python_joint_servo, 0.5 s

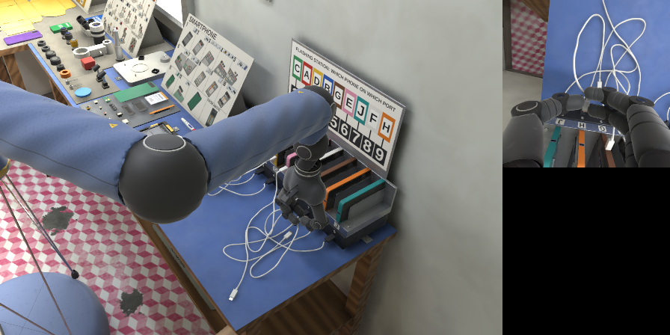R joints 101 70 -115 94 -73 4 15, 704 -626 102, 3 4 -100, -15 99 4, 1, tips 0 -14 159, 15 6 160, -15 13 161. Torso joints 707. Base. Camera 107 -1206 1001, 45 60 -66, 81 -59 1
arm.servo_j([1.770, 1.223, -2.008, 1.637, -1.271, 0.072, 0.254])
arm.gripper.move(0.001)
arm.move_thumb(0.000, -0.014, 0.159)
arm.move_index(0.015, 0.006, 0.160)
arm.move_middle(-0.015, 0.013, 0.161)
torso.move(0.707)
base.move(0.000, 0.000, 0.000)

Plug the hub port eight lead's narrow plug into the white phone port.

arm.servo_j([1.757, 1.145, -1.955, 1.755, -1.231, 0.033, 0.617])
arm.gripper.move(0.000)
arm.move_thumb(0.000, -0.005, 0.154)
arm.move_index(0.015, -0.001, 0.156)
arm.move_middle(-0.015, 0.005, 0.156)
